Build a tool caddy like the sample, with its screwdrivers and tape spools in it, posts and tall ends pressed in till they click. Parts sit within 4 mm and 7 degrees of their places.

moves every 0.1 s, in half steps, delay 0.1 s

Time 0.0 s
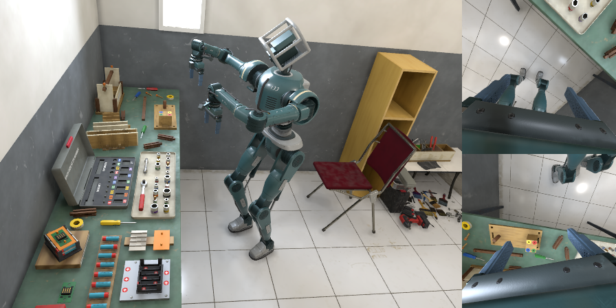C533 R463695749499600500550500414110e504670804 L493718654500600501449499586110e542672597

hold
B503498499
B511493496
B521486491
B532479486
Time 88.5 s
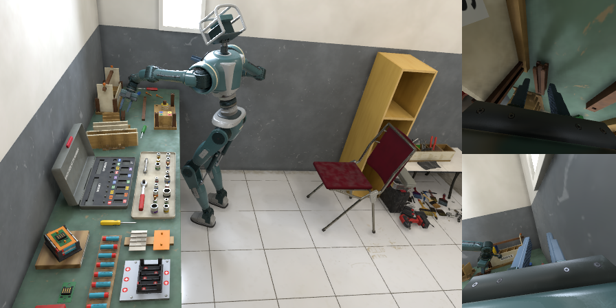C533 R444702878403479510510500599031e572714862 L347769766476582449597526497037e400691740

L497518494
L500506498
hold
L500502500500500500463
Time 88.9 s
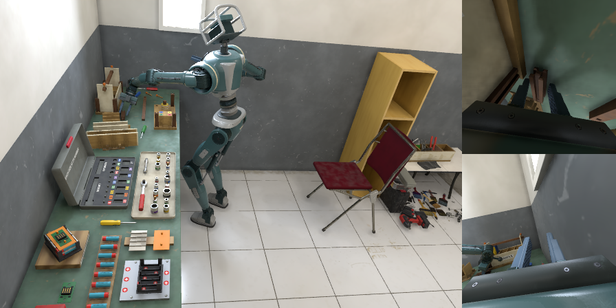C533 R444702878403479510510500599031e572714862 L346772765476582449596526497037e400692740

hold
hold
hold
hold
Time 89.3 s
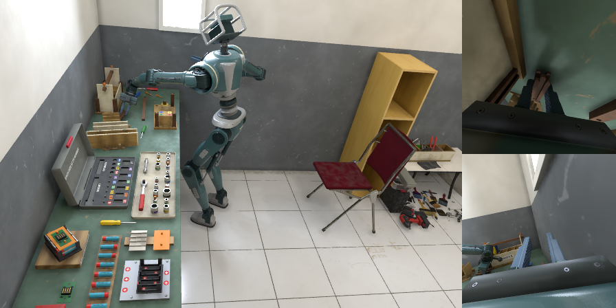C533 R444702878403479510510500599031e572714862 L346772765476582449596526497023e400693740

hold
L500484500
L502464500
L502444502504500499500
L505440507508500501500
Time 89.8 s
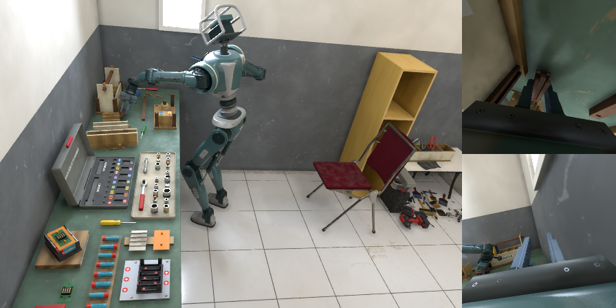C533 R444702878403479510510500599031e572714862 L346768765476582449596526496023e398688737

L513454514520500498500
L522472520530500497500
L529482525536500498500e488466435
L532484531538502497500e491470439
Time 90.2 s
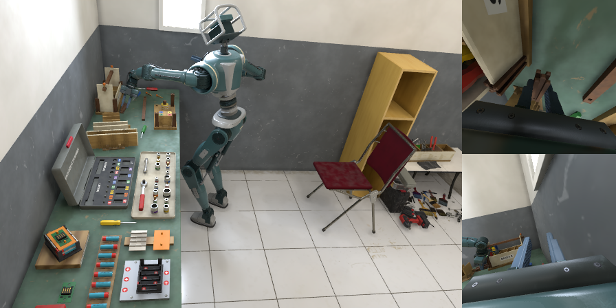C533 R444702878403479510510500599031e572714862 L350759768476590463597526501023e395679726

L537484534540502497500
L541484537538500497500
L544484539538500497500
L546484541538502495500
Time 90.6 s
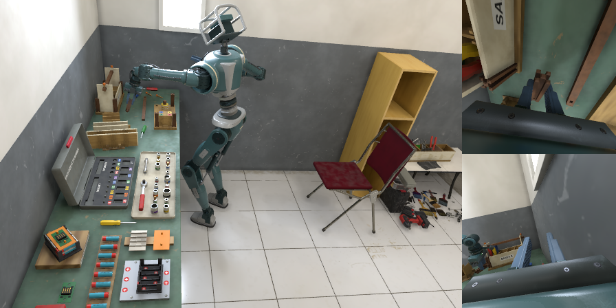C533 R444702878403479510510500599031e572714862 L358755775477597489597523507023e395676713

L550484542538502495500
L552484541538502497500
L551484544538502497500e506504456
L551486544540500497500e505506462
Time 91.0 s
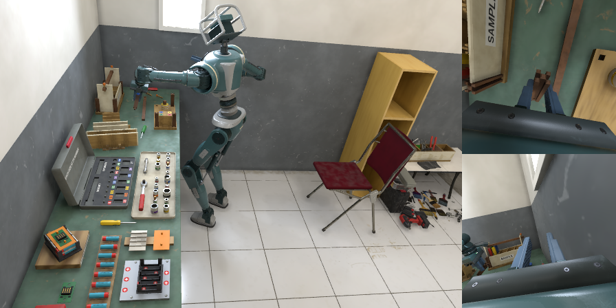C533 R444702878403479510510500599031e572714862 L368752784479596517598519511023e396677704

L551486544538500497500
L552486541538502497500
L550486542538502497500
L547490538538502497500
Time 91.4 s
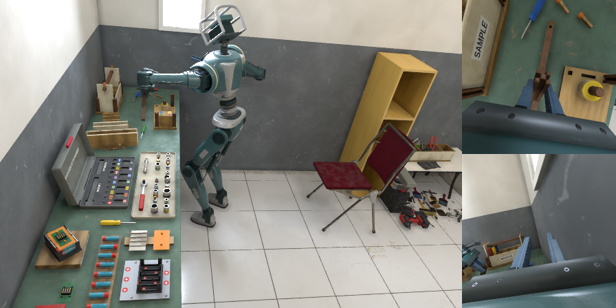C533 R444702878403479510510500599031e572714862 L379748793481588543598513515023e397680697

L543490537538502497500
L541492535538502497500
L536494532540500497500
L534496529540500497500
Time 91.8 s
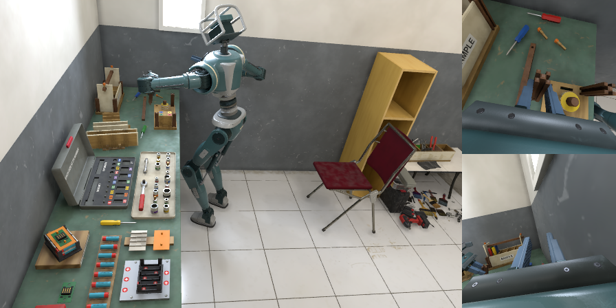C533 R444702878403479510510500599031e572714862 L388746801483574565598507517023e400688691

L529498525538502497500
L526502522534502498500
L517514513524500498500
L509524506512500500500
